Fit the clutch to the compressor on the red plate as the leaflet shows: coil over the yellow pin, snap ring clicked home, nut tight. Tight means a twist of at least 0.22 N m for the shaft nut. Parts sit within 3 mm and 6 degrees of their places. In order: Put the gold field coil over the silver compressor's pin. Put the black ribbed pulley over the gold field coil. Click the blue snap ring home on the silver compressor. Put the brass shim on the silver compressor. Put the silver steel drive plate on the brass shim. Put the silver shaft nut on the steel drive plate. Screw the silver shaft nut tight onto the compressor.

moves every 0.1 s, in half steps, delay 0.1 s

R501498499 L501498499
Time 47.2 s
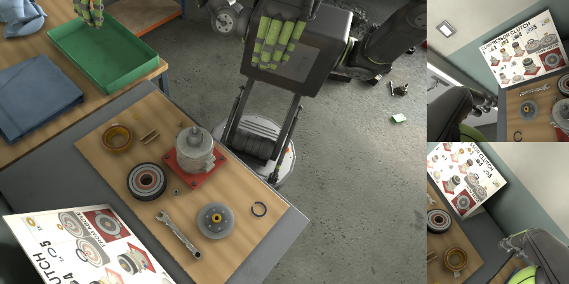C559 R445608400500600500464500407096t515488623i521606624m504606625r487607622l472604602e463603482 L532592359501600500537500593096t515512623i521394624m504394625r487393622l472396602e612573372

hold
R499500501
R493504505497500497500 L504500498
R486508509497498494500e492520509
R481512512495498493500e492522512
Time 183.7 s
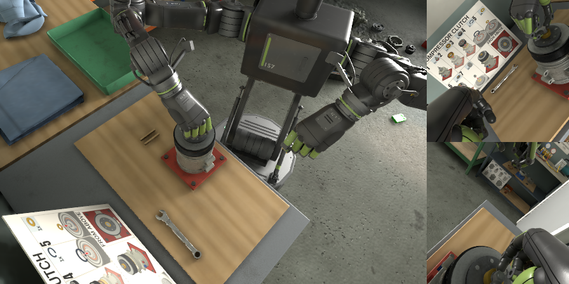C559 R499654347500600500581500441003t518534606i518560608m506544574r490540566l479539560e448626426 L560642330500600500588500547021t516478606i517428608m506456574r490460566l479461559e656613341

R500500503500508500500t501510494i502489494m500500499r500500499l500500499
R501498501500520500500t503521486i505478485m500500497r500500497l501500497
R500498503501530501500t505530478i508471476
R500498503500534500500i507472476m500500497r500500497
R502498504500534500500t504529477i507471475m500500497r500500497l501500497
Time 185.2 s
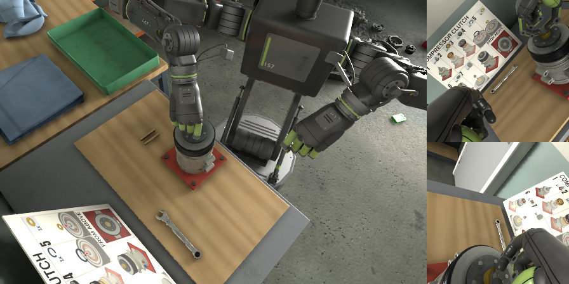C559 R499654347500600499514499401000t518537606i518560608m506544563r491541557l479540552e448620432 L560642330500600500588500547021t516478606i517428608m506456574r490460566l479461559e656613341

hold
R503500500501502501500
R503502500503514500500r500502499l500501499
R503504500503528500500
R503504500501534501500
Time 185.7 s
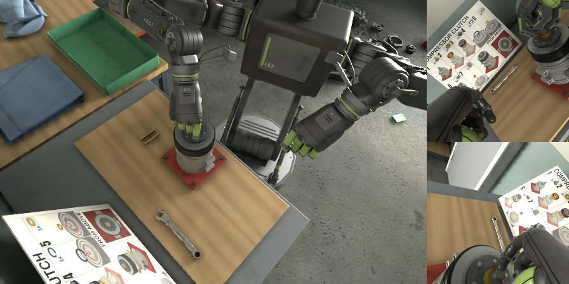C559 R499654348500600499506499400001t518537606i518560608m506545562r490543556l478541551e448619432 L560642330500600500588500547021t516478606i517428608m506456574r490460566l479461559e656613341

R501506501501536501500
R501506501503536500500
R501506501504538501500
R501506501504538501500
R501506501503536500500
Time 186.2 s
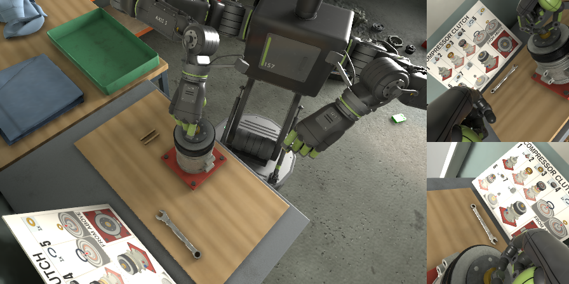C559 R499654348500600499476499403001t518537606i518561608m506545562r490543556l478542550e451615428 L560642330500600500588500547021t516478606i517428608m506456574r490460566l479461559e656613341

R502506504503536500500
R502506504503536500500
R500506503503524500500
R500506503
hold
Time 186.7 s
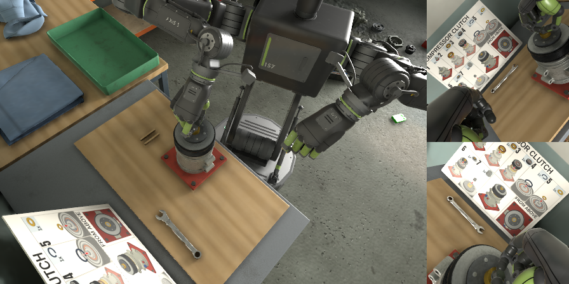C559 R499654348500600499448499415001t518537606i518561608m506545562r490543556l478542550e454611423 L560642330500600500588500547021t516478606i517428608m506456574r490460566l479461559e656613341

hold
R500506503503508500500
R502506504506522500500
R502506504506532500500
R502506504504536501500
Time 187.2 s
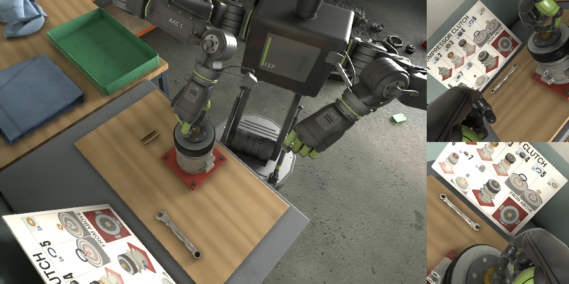C559 R499654348500600499441499419001t518537606i518561608m506545562r490543556l478542550e455610421 L560642330500600500588500547021t516478606i517428608m506456574r490460566l479461559e656613341

R502506504503538500500
R502506504503538500500
R502506504503538500500
R502506504503536500500
R502508504504536498500
